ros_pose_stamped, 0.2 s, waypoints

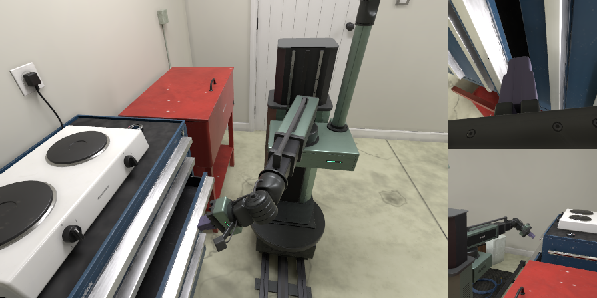R 562 -292 834, 0 -86 -51, 0 -51 86, 0. Base. Camera 974 -125 1404, -79 -18 -59, -19 98 -5
pose: {position: {x: 0.5623, y: -0.2922, z: 0.8336}, orientation: {x: 0.869, y: 0.000, z: 0.002, w: 0.495}}
gripper: {position: 0.0000}
base: {forward: 0.0000, left: 0.0000, turn_left: 0.000}

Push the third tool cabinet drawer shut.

pose: {position: {x: 0.5623, y: -0.2920, z: 0.8094}, orientation: {x: 0.864, y: 0.000, z: 0.002, w: 0.504}}
gripper: {position: 0.0004}
base: {forward: 0.0002, left: 0.0000, turn_left: 0.000}
